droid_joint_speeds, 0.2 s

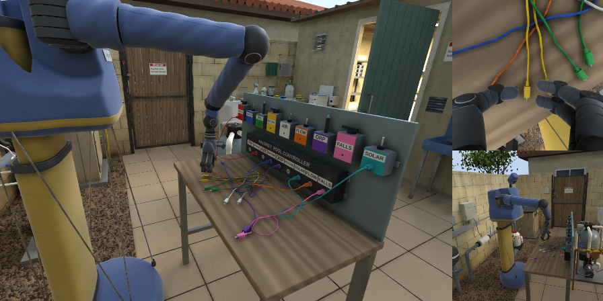R joints 89 10 -126 107 -62 -7 -54, 567 9 39, -6 -10 -99, -51 -85 12, 30, tips 0 -27 158, 15 25 160, -15 26 160. Torso joints 868. Base. Camera 278 -1075 550, 32 89 -33, 94 -33 2

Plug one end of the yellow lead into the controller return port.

[-0.08, -0.02, -0.04, -0.06, 0.04, -0.05, -0.08, 0.86, 0.000, 0.020, 0.000, 0.000, -0.025, 0.000, 0.000, -0.025, 0.000, 0.000, 0.000, 0.000, 0.00]
